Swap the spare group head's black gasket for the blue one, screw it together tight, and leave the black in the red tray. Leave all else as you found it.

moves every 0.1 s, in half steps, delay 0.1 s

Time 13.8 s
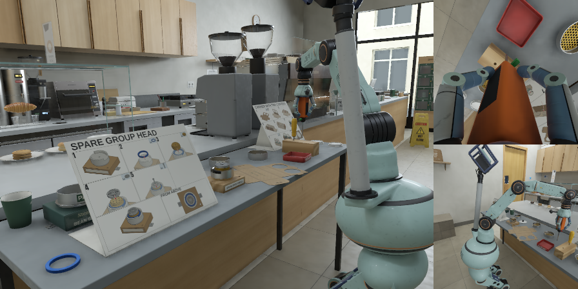C511 R610542663501600500415500553042t500472646i525514646m474515646e619472580

R424496419
R424494417
R424494417
R426494418
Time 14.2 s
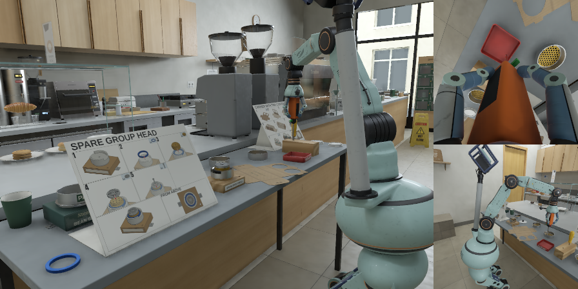C511 R593541646501600500415500553042t500472646i525514646m474515646e614463565

R426494419
R426494419
R424494417
R426496418i466485480
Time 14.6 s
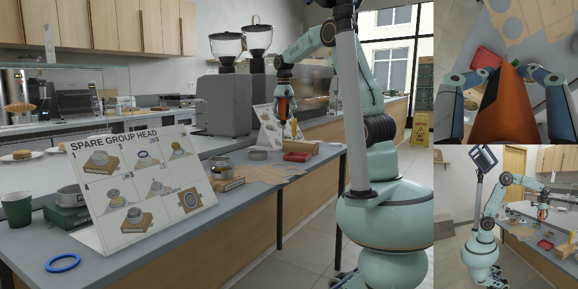C511 R577541628501600501415500553042t500472646i525514646m474515646e612458553

R426496419
R424494419
R424494419
R424496417
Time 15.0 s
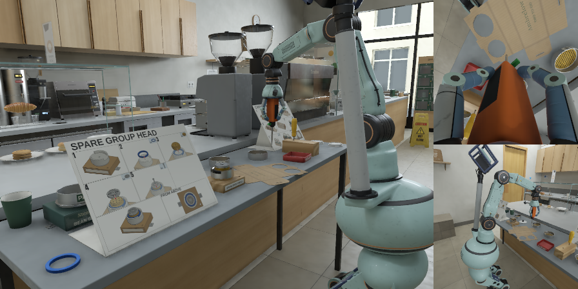C511 R560540610500600501415500553042t500472646i525515646m474515646e612455544

R424496417
R424494417
R424494419
R422496419
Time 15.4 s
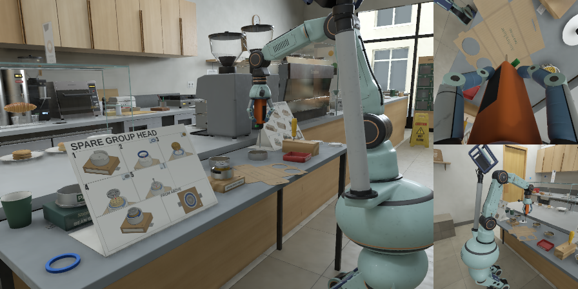C511 R544539592500600501415500553042t500472646i525515646m474515646e610455541

R422496417
R424496417
R424496419
R422496419
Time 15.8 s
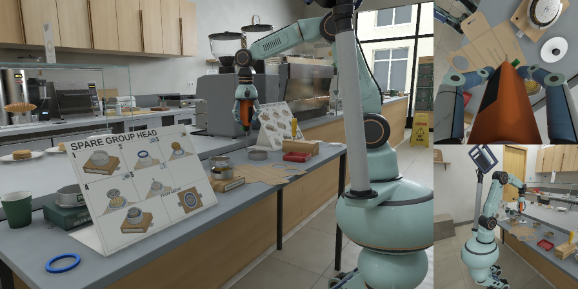C511 R527539574500600501416500553042t500472646i525515646m474515646e605456539

R422496419500500500500
R424496417
R428500420
R442508438
